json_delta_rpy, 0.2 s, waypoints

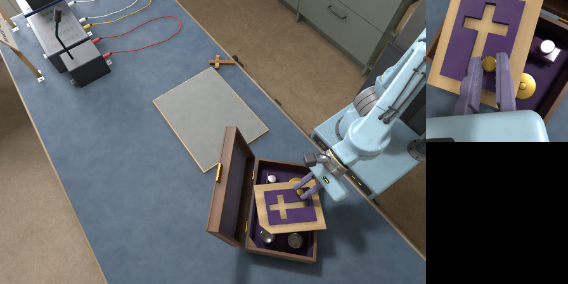R 490 82 145, 79 -8 -61, -10 -100 0, 17. Camera 760 185 890, -20 -41 -89, -83 56 -7

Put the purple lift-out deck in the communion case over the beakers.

{"arm": {"position": {"x": 22.1, "y": 24.1, "z": -10.7}, "rotation": {"roll": 0.3, "pitch": 2.0, "yaw": -8.5}, "grip": 0.00}}
